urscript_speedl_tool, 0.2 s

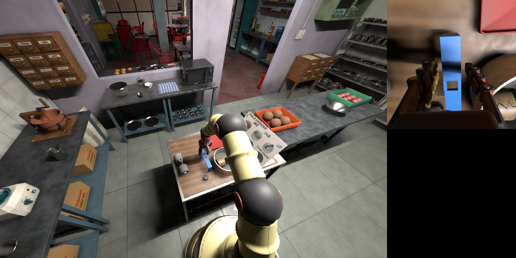R 92 926 591, 1 100 -1, 94 0 34, 52. Base. Camera 1026, 0 72 69, 100 0 0

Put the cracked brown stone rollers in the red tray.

speedl(in_tool([-0.005, 0.009, -0.145, 0.00, 0.00, 0.00]), a=5)
rq_move(155)
set_base([0.000, 0.000, 0.00])
